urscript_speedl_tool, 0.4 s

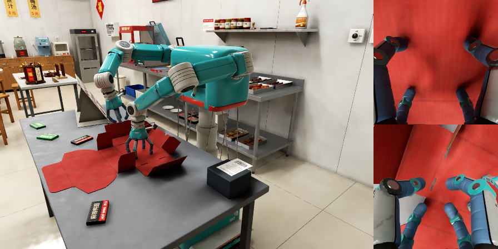R -336 411 1179, 20 96 21, 28 15 -95, 40, tips 0 -27 123, 26 0 123, 0 26 123, -27 0 123. L -225 532 1057, -1 100 0, 99 1 -15, 93, tips 0 53 123, 53 0 123, 0 -53 124, -53 0 123. Base. Camera 547, 0 35 94, 100 1 0

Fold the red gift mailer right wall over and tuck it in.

speedl(in_tool([-0.063, 0.022, -0.019, 0.02, -0.32, -1.56]), a=5) # right
rq_move(174) # right
set_thumb([0.000, 0.000, 0.000]) # right
set_index([0.000, 0.000, 0.000]) # right
set_middle([0.000, 0.000, 0.000]) # right
set_ring([0.000, 0.000, 0.000]) # right
speedl(in_tool([0.000, 0.000, 0.000, 0.00, 0.00, 0.00]), a=5) # left
rq_move(66) # left
set_thumb([0.000, 0.000, 0.000]) # left
set_index([0.000, 0.000, 0.000]) # left
set_middle([0.000, 0.000, 0.000]) # left
set_ring([0.000, 0.000, 0.000]) # left
set_base([0.000, 0.000, 0.000])
